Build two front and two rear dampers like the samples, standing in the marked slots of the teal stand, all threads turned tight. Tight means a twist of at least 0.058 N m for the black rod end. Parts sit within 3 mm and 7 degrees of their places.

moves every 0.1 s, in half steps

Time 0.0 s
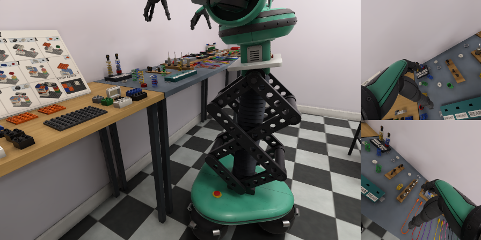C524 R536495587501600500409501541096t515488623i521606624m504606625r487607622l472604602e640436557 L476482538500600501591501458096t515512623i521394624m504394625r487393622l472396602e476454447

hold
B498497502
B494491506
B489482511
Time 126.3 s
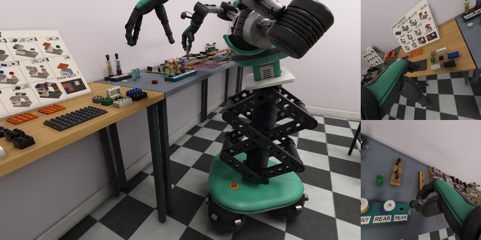C524 R514525559501600500448500585012t515533624i524560625m506561625r490543556l478542551e577471607 L480504408501600500599499488096t515512623i521394624m504394625r487393622l472396602e563500363

R499552486498538501500e446492475
R499552488498536501500e452492476
R500546493500530500500e460490477
R500534497500524500500e471494482
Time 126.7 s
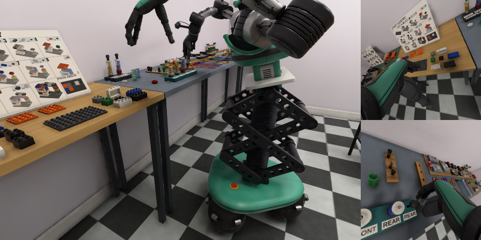C524 R514535557501600500471500596012t515533624i524560625m506561625r490543556l478542551e566469602 L480504408501600500599499488096t515512623i521394624m504394625r487393622l472396602e563500363

R500518500500514500500e486498491
R501506502500506500500e495500496
hold
hold
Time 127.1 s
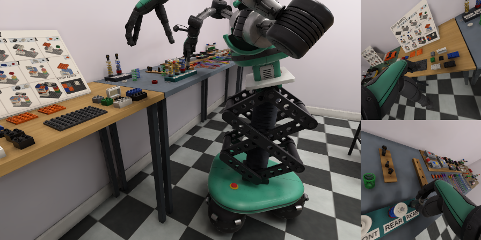C524 R514538557501600500478500598012t515533624i524560625m506561625r490543556l478542551e564469601 L480504408501600500599499488096t515512623i521394624m504394625r487393622l472396602e563500363

R502500499t502514495i498493498
R500502497503500498500
R499504496505500496500
R499506496505500496500
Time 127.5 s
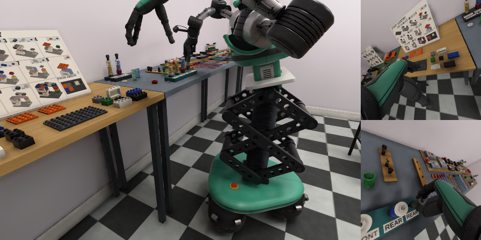C524 R514538557502600502478499597012t515534624i524560625m506561625r490543556l478542551e563468600 L480504408501600500599499488096t515512623i521394624m504394625r487393622l472396602e563500363

R499508498
R500508500
R500510500
R500510500
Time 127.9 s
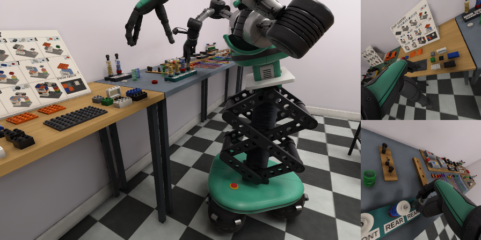C524 R514540556503600503478498597012t515534624i524560625m506561625r490543556l478542551e561469599 L480504408501600500599499488096t515512623i521394624m504394625r487393622l472396602e563500363

R500510500
R502510499
R503510500
R501506502
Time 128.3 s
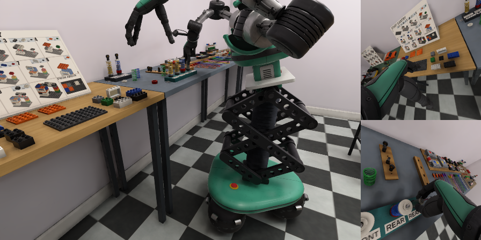C524 R514543556503600503478498597012t515534624i524560625m506561625r490543556l478542551e560470599 L480504408501600500599499488096t515512623i521394624m504394625r487393622l472396602e563500363

hold
hold
hold
R500500500t501507498i499496498m500496498
R500502500t500501500i500499500m500499500
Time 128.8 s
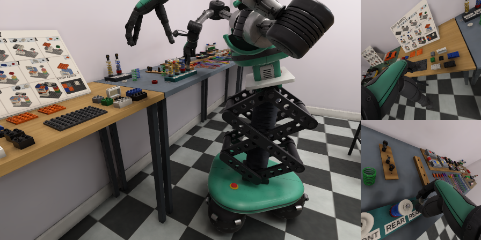C524 R514543557503600503478498597012t515533624i524560625m506561625r490543556l478542551e560470599 L480504408501600500599499488096t515512623i521394624m504394625r487393622l472396602e563500363

Rt500499500i500501500m500501500
Rt500499500i500502500m500502500
Rt500498500i500503500m500503500
Rt500498500i500503500m500503500
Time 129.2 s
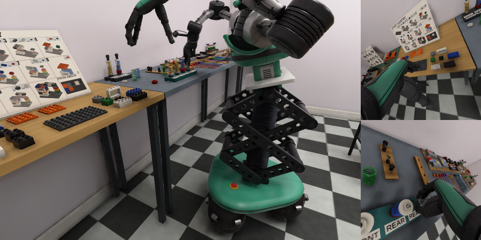C524 R514543557503600503478498597018t515531625i524563626m506564625r490543556l478542551e560470599 L480504408501600500599499488096t515512623i521394624m504394625r487393622l472396602e563500363

Rt500493500i500508500m500507500r500500503l500499503
Rr500499504
Rr501497505l501498506
Rr500498505l501499503
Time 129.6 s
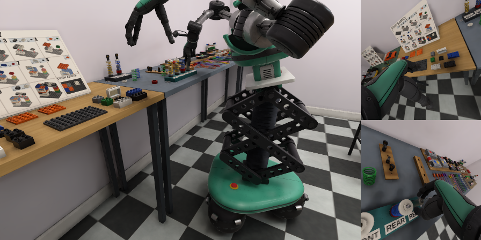C524 R514543557503600503478498597031t515524625i524570625m506570625r490541561l478540556e560470599 L480504408501600500599499488096t515512623i521394624m504394625r487393622l472396602e563500363

R500494500t500497500i500502500m500502500r500500504l500500503
R500480500t500495500i500504500m500504500r500501503l500500502
R500460500r500500502e516472498
R497438500498498501500r500500502e524454489
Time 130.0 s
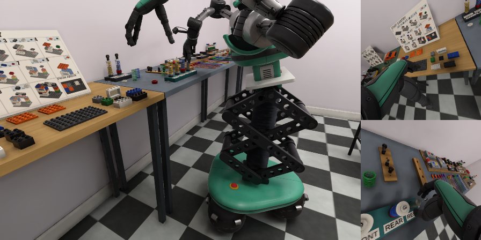C524 R514538557503600503478498597039t515520624i524574625m506574625r490541565l478540558e562468599 L480504408501600500599499488096t515512623i521394624m504394625r487393622l472396602e563500363

R488420494498496501500l501500501e523454487
R468414487500496500500r500500501e507458480
R446424478500496500500
R426444466500496500500l500499501e466460448
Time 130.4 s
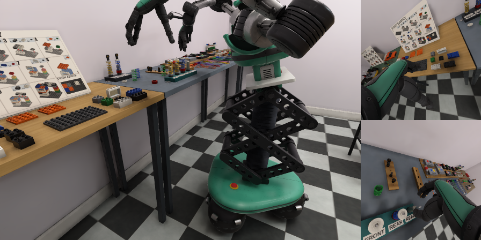C524 R507523554502600502475498597040t515519624i524574625m506574625r490541566l479540559e563459595 L480504408500600500599500488096t515512623i521394624m504394625r487393622l472396602e563500363

R415468454498496501500e450466435
R411488445498496501500e440482430
R414508437498496501500e432502431
R421522432500496503500e431514429
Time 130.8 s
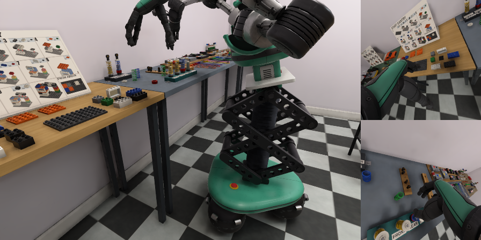C524 R487520542503600502472499596040t515519624i524574625m506574625r490541566l478539560e551455580 L480504408501600500599499488096t515512623i521394624m504394625r487393622l472396602e563500363

R429534426500496503500e436520428
R438542422498494501500e439526426
R447546417
R456552415498496504500
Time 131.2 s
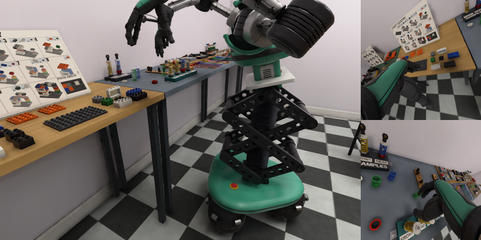C524 R474528525502600501469499595040t515519624i524574625m506574625r490541566l478539560e538460564 L480504408501600500599500488096t515512623i521394624m504394625r487393622l472396602e563500363

R465558414498496504500
R470560415498496501500e456566438
R478562421498496501500e458586451
R486560435498496501500e467586463
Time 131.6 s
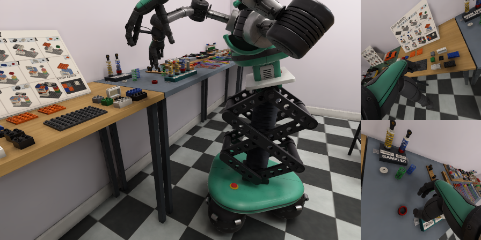C524 R469541508502600501467500594040t515519624i524574625m506574625r490541566l478539560e528473551 L480504408501600500599499488096t515512623i521394624m504394625r487393622l472396602e563500363

R491550452e478572471
R495540471500498503500e488558487
R499528486e493540498
R500512497
